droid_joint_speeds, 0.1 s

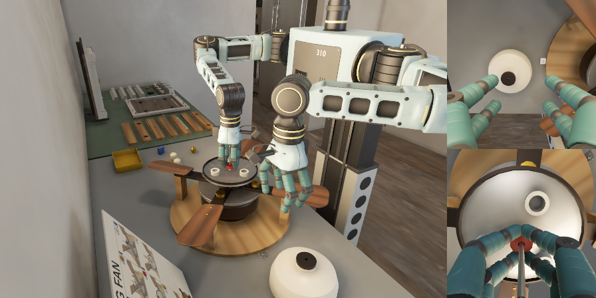R joints 90 21 -105 106 -94 76 -145, 390 -17 177, 0 0 -100, 63 77 0, 0, tips 19 -6 129, 19 5 130, -19 6 129, -19 -6 130. L joints 90 71 -90 119 -90 90 -43, 416 282 259, 0 0 -100, -1 -100 0, 55, tips 19 36 131, 19 -35 131, -19 -35 131, -19 36 130. Torso joints 804. Base. Camera 746 686 631, -38 -80 -46, -90 43 -1

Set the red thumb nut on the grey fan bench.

[0.09, 0.02, 0.07, 0.07, 0.06, 0.08, -0.04, 1.00, 0.000, 0.000, 0.000, 0.000, 0.000, 0.000, 0.000, 0.000, 0.000, 0.000, 0.000, 0.000, 0.00, 0.00, 0.00, 0.00, 0.00, 0.00, 0.00, 0.51, 0.000, 0.000, 0.000, 0.000, 0.000, 0.000, 0.000, 0.000, 0.000, 0.000, 0.000, 0.000, 0.000, 0.000, 0.000, 0.00]
